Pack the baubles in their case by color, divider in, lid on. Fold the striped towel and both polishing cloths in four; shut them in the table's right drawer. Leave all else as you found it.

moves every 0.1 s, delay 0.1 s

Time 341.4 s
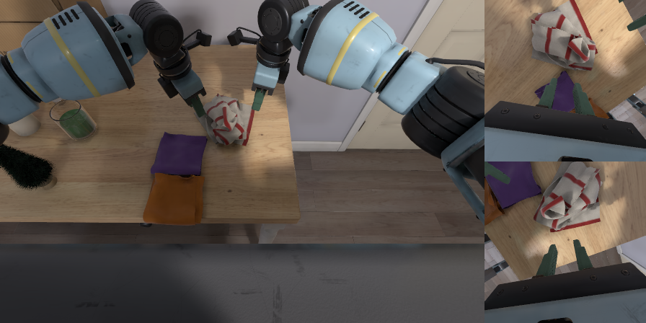C558 R508606362483598503519500598032e569555303 L469607356514598510557500418032e405552299 E500558

B504501500
B516503500
B532506501
L499503505499500500500 B544508501
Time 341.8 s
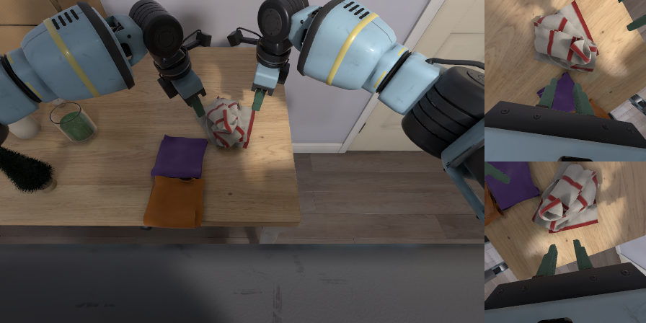C557 R508605362483598504519499598032e569555305 L469606357514598511557501418032e404553301 E500558

B547509501
L500501501 B542508501
B530506501
B514502501
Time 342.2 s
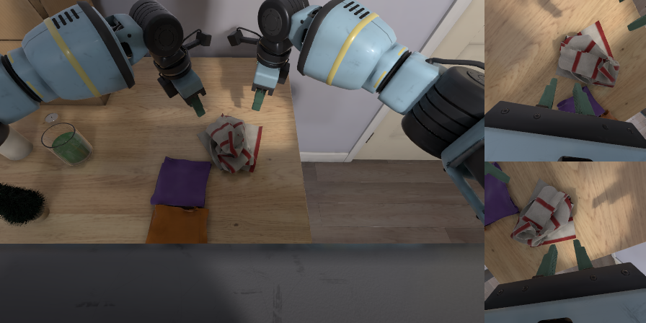C558 R508606361483599503519500598032e569554302 L469607356515598510557500418032e405552298 E500558

hold
hold
hold
hold
